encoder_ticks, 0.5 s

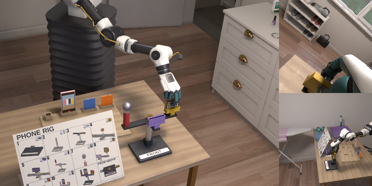R joints 51 19 46 -8 -63 32, 646 -481 236, 4 -3 -100, 75 -66 5, 10, tips 16 35 124, 25 60 125, 7 59 125, -10 43 56, -22 42 51. Torso joints 454. Base. Camera 952 -2007 1373, -24 78 -58, 94 33 5
2627,2260,2569,1959,1330,2411,10,16,35,124,25,60,125,7,59,125,-10,43,56,-22,42,51,454,0,0,2048

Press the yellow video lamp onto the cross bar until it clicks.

2625,2261,2598,1963,1296,2404,0,19,68,108,21,46,119,5,42,117,-10,43,56,-21,42,50,454,0,0,2048
